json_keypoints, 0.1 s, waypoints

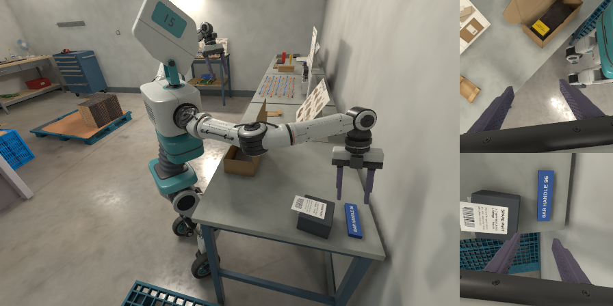R 359 -757 172, -8 -24 -97, 53 -83 16, 64. L 422 207 375, 3 -38 -93, -100 -8 0, 92. Base. Camera -202 -975 699, 40 72 -57, 85 -52 -6
{"right": {"points": [368.6, -728.1, 288.5, 336.9, -721.6, 165.5, 381.8, -791.7, 179.1]}, "left": {"points": [418.8, 251.9, 486.6, 366.7, 202.3, 375.4, 478.2, 211.1, 375.5]}, "base": [0.0, 0.0, 0.000]}

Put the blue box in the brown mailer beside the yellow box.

{"right": {"points": [368.1, -728.2, 288.3, 336.8, -721.4, 165.2, 381.7, -791.5, 178.8]}, "left": {"points": [418.8, 251.0, 486.9, 366.8, 201.7, 375.6, 478.3, 210.9, 375.6]}, "base": [-1.1, 0.0, 0.051]}
